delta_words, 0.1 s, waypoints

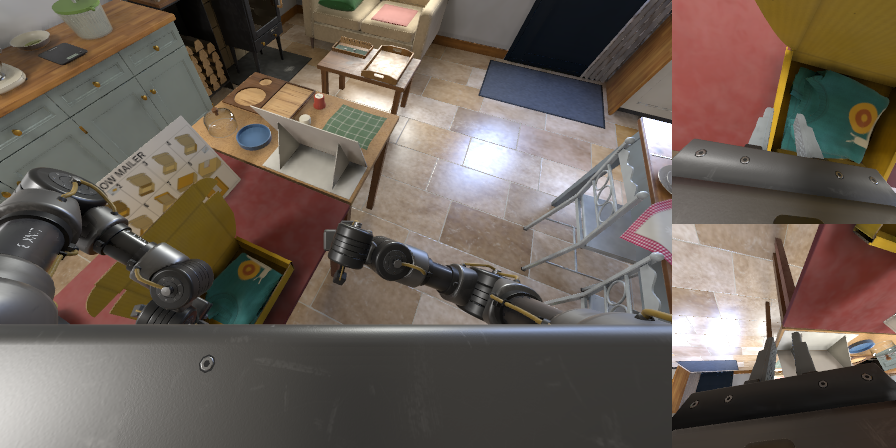R 28 609 311, 0 85 53, -100 0 0, 23. L -361 694 101, -23 97 11, 42 0 91, 30. Base. Head 0 60. Camera 824, 0 87 50, 100 0 0

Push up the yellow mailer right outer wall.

R down 1 tipaway 1 L tipaway 0 B500500531 E500500
